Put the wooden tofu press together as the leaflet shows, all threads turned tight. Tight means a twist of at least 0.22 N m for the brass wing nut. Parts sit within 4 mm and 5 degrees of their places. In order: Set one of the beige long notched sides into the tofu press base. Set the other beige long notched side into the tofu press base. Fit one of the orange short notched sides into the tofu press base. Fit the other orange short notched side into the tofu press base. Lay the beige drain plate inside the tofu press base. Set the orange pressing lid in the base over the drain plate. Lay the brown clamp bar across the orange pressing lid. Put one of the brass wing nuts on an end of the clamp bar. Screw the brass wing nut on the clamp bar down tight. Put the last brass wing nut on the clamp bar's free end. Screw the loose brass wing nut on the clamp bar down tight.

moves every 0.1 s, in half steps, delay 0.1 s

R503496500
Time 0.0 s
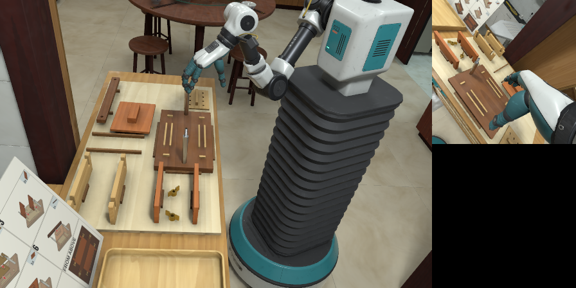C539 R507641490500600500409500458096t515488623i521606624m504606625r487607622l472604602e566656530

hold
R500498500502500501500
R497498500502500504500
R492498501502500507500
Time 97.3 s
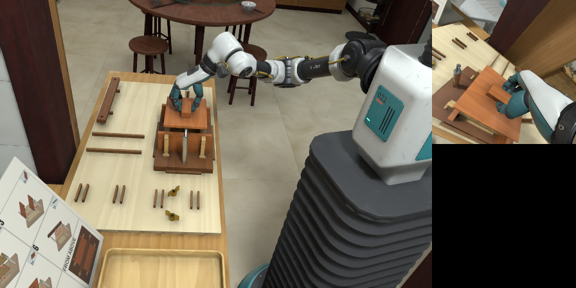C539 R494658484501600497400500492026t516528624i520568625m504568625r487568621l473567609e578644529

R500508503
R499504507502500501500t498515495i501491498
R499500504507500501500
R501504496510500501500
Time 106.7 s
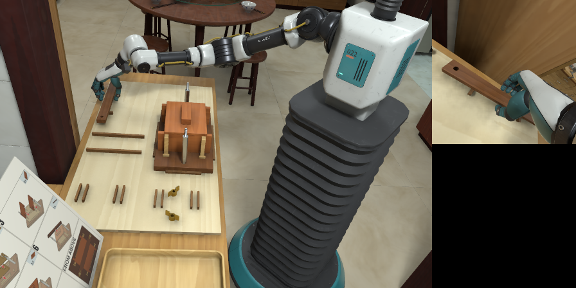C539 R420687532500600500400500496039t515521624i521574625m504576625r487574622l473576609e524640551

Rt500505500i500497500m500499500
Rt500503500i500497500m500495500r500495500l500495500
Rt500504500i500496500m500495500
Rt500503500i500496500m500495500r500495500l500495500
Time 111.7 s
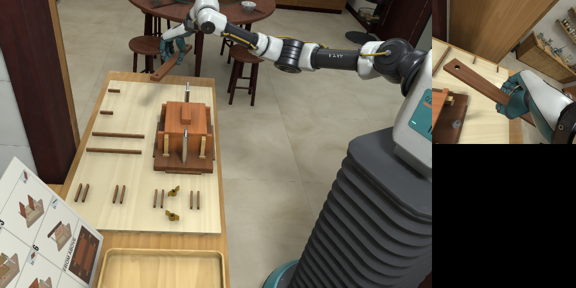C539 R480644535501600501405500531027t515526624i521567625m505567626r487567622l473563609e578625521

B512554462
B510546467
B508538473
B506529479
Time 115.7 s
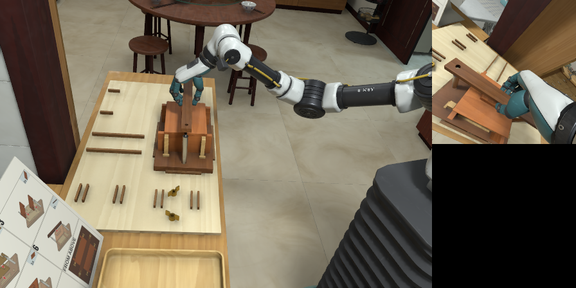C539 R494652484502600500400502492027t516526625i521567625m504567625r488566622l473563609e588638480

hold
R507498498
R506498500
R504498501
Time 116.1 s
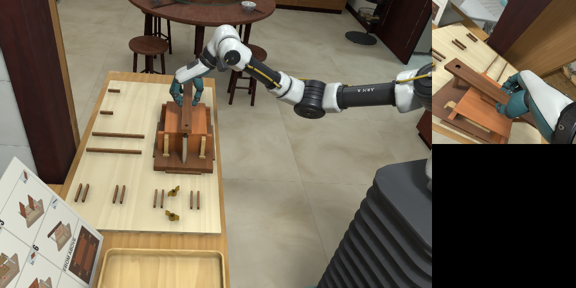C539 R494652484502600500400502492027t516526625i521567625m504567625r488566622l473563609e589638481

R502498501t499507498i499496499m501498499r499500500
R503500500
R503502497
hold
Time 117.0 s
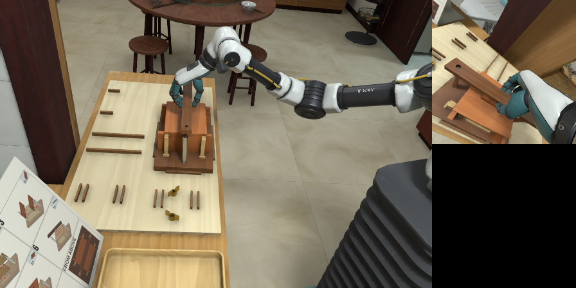C539 R494654484501600500400501492027t515526624i520567625m504567625r487567622l473563609e590640481

R504516498
R503514500
R503510497t500505499i500497500m500499500
Rt500502500i500499500
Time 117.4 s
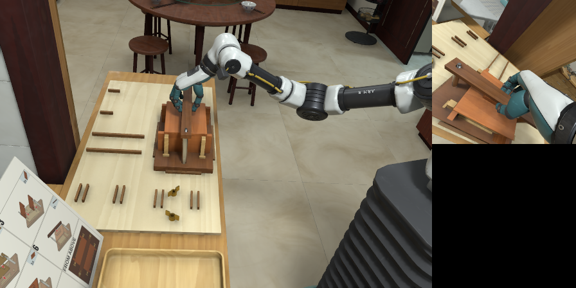C539 R494658484500600501400501492027t515526624i520567625m504567625r487567622l473563609e591641481

Rt500499500i500501500m500501500r500501500l500501500
Rt500497500i500503500m500503500r500504500l500504500
Rt500495500i500505500m500505500r500506500l500506500
R503496500
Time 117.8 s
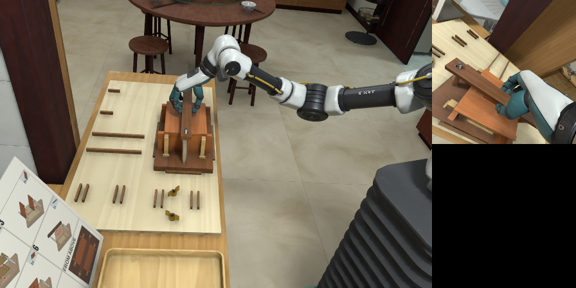C539 R494659483500600501400501492033t515523624i520570626m504570625r487570622l473567609e591641481

R503496500m500503500r500504500l500509500
hold
R503492500
R504478498
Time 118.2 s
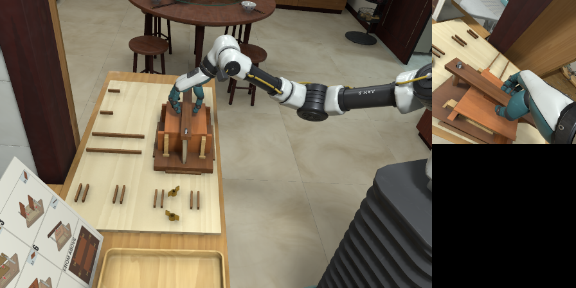C539 R494659484501600501400501492038t515520624i520573626m504573625r487574622l473575609e591641481

R503460497
R503452497i501500500
R501454498
R503470500
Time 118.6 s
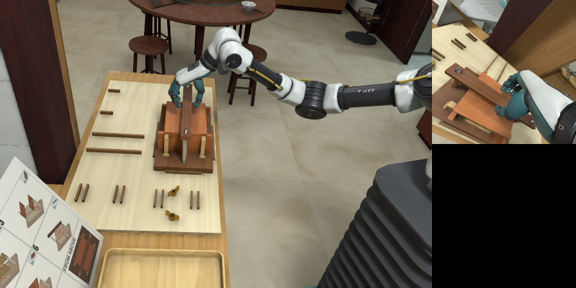C539 R494652483500600501400500492038t515520624i521573626m504573625r487574622l473575609e590639481

hold
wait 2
Rt500499500i499502500
Rt500493501i498510501m500490495r501494498l500499500
Rt500481501i497521501m501475477r501480487l502485496
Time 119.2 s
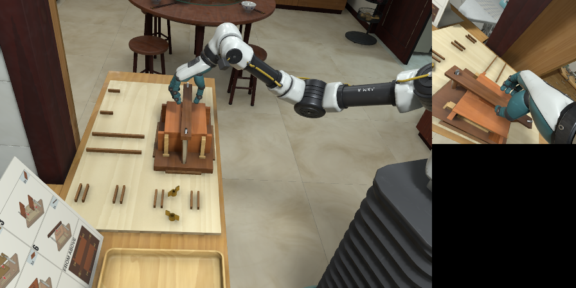C539 R494650484500600501400501492039t515520625i521574626m504573625r487574622l473575609e589638481

Rt500473499i495525499m501474462r502469468l505468481
Rt500475497i498523497m499482460r502473454l506466463
Rm500493472r502486462l505479458
Ri497506498l501496472
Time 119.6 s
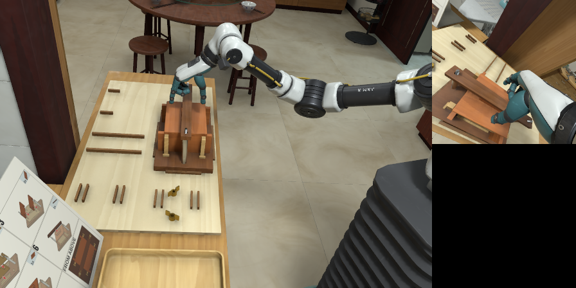C539 R494650484500600501400501492067t515492624i517603625m505544584r489541582l479541582e589638481

Rm501500494l500500486
Rr500500498
Rr500501496l500500497
hold
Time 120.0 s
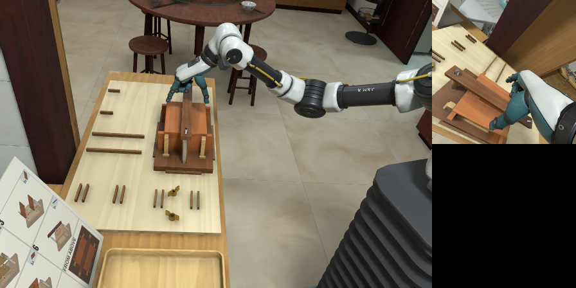C539 R494650484500600501400501492072t515488623i515605624m506544574r490540569l479539561e589638481

Rr500500498
Rr500500499
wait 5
R497480485502496501500t500516502i500485502
R490470468505490504500t500519502i500483502
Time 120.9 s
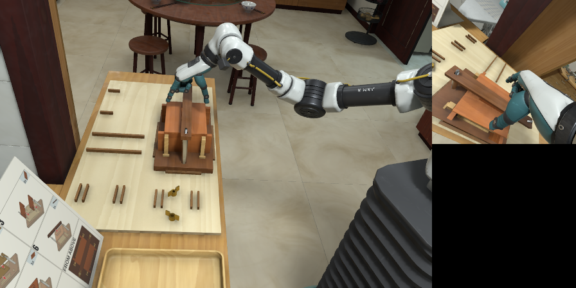C539 R494650484501600501400501492071t515488623i515605624m506544574r490540566l479539560e588638480

R477482438508478507500i500485501
R467508416510470506500t500512500i500490500
R461524401512464508500t500512500i500490500
R461526398512464508500t500512500i500489500
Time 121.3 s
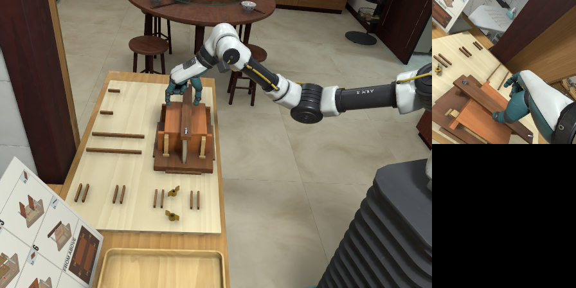C539 R489648474497600505402498479044t515507625i515587626m506544574r490540566l479539560e583639472

R468528399513462509500t500511500i500489500
R475528400512464510500t500509500i500488500
R482528401512464510500t500508500i500487500
R489526399511464509500t500509500i500493500
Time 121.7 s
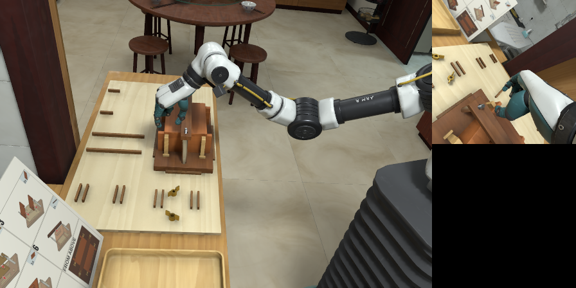C539 R481655452488599512412495453021t515522625i515571626m506544574r490540566l479539560e579642453

R496528397512462508500t500504500i500494500
R505528396512462508500t500504500
R515528397511464509500t501502499i501495499
R525528397511464509500t501506499i501493498m500500497r500500497l500500498
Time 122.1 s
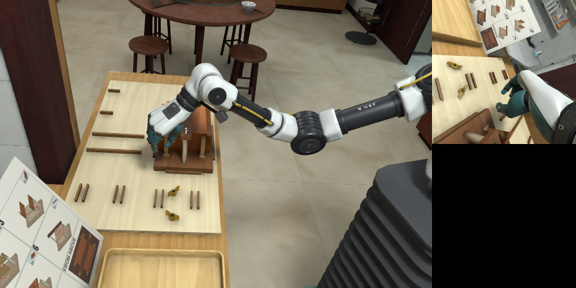C539 R480660435481597516425496434012t515528625i515564626m506544574r490540566l479539560e578644443

R532530395512464508500t500502500i500500499m500499500r500499500l501500500
R533534397512464508500i499502500m500500501r500500501
R532544404512466508500i499504501l500500501
R528556421509470508500
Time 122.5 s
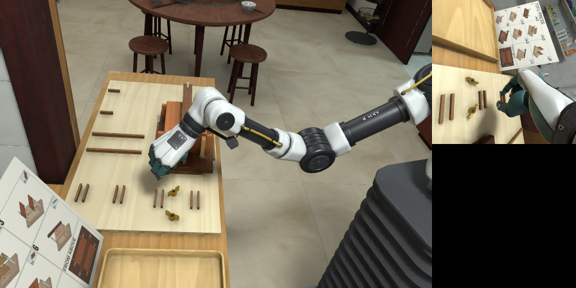C539 R485668412470594517446498416007t515531624i515562625m506544574r490540566l479539559e584651429

R519558450505482504500
R510552479
R501530498
R502512501500500500500
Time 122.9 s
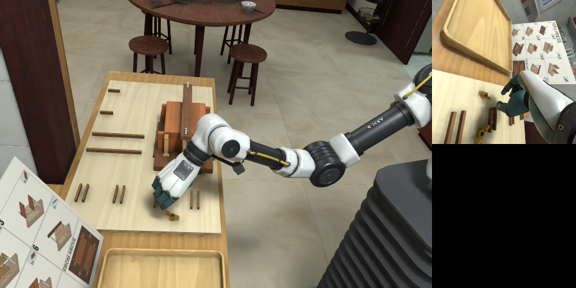C539 R487679404466593517455500411008t515530625i515563625m506544575r490540567l478539560e588655426

hold
hold
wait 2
R504512498500498500500
R504528498t500502500i500499500
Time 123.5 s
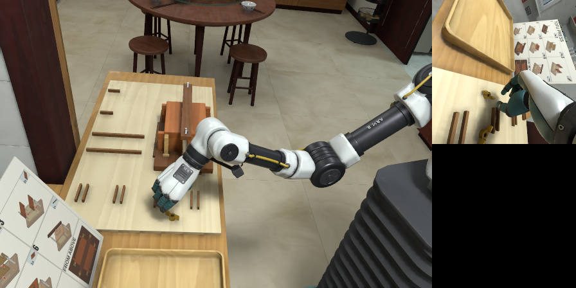C539 R487680404466593517455500411008t515530625i515563625m506544575r490540567l478539560e588655426

R504538498500498500500t501506499i501495499m500500499r500500499l501500499
R503530500t500501500i500499500m500499500l501500500
R503516500i500499500
R503504500
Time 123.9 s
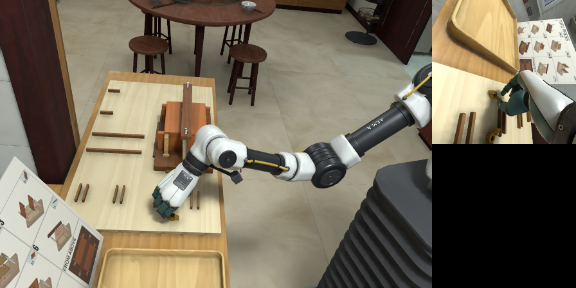C539 R488687404466593516456500410004t515534624i516561625m506543574r490540566l479539559e589656426

Rt500499500
Rt500505500i501496500
Rm500501500
Rt500505500i501495500
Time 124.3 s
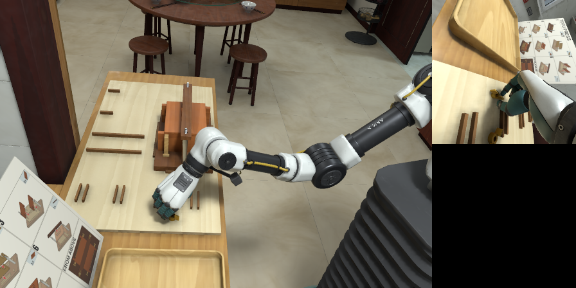C539 R488687404466593516456500410002t515534624i516560625m506543575r490540566l479539559e589656426

Rt500505500i500495500
Rt500505500
Rt500505500i500495500
Rt500502499i500497499
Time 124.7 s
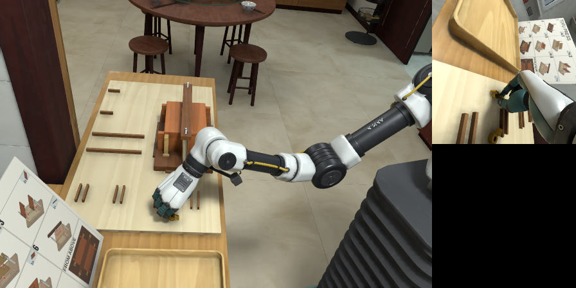C539 R488687404466593516456500410000t515539625i516555626m506544575r490540566l479539559e589656426

Rt501506497i502492497m500500498r500500499l500500499
Rt501510496i502488495m500500497r500500497l500500497
Rt502514495i502491496m500500497
R503492500i501494497m500500497r500500497
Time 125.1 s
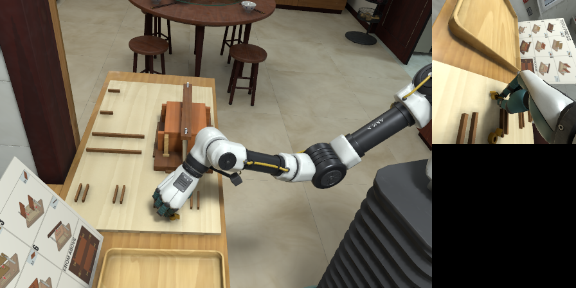C539 R488687404466593516456500410000t515537625i517551625m506544572r490540563l479539557e589656426

R503470500t501514496i501494497m500500497r500500497l501501498
R502444501500502500500i501494497m500500497l501501498
R503412508499506502500i501494497m500500497r500500497l500501498
R506398521497514500500
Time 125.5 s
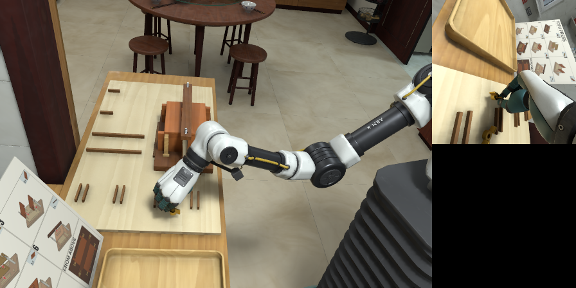C539 R488679405466593517455500411000t515537625i517551625m506544568r490540561l479540555e588655426

R507404538496526499500t502513495i501494496m500500497r500501497l500500498
R508426549494534498500
R509450557494540498500t502514495m500500497r500501498l500501498
R509462560494540500500t502511497i501490496m500500497r499501498l500501498
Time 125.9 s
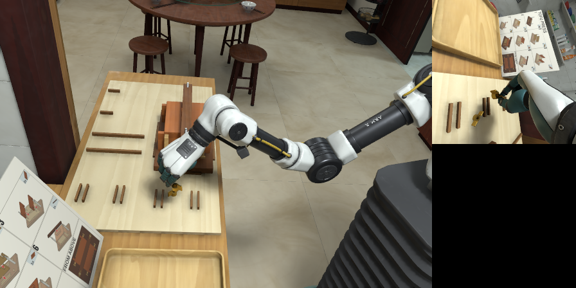C539 R489664414471593520438497422000t515541624i516555625m506544565r490541558l479541553e586654430

R510470559494540500500
R510470559493540499500
R509470557494540498500t502509497i502488496m500501499r500502499
R509470560496540499500
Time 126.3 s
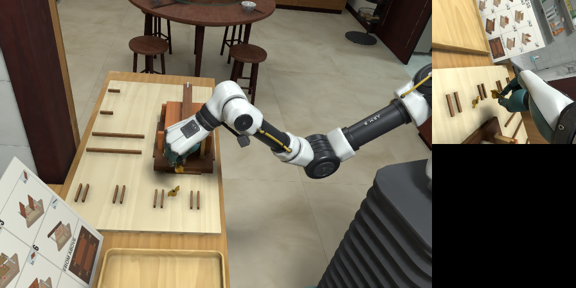C539 R491659426477595523419494442000t515541624i516555626m506544563r490542556l478542551e587655435

R509470560496540499500
R509470560493540499500
R509470560493540499500
R509470560496540499500
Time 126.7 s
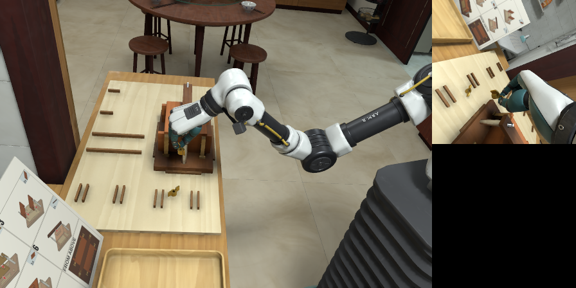C539 R492654438484596524406493466000t515540624i516554626m507545562r490543556l478541551e586654440

R510470559496540499500
R510468559496540499500
R510468559494540500500
R509472557494538500500
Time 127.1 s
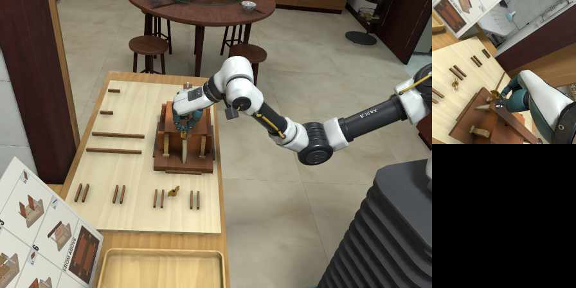C539 R494648450491597523401492493000t515540624i516554626m507545562r490543556l478541551e584651445

R508488543496530499500
R504500530498520499500
R504504511498510499500
R503500503
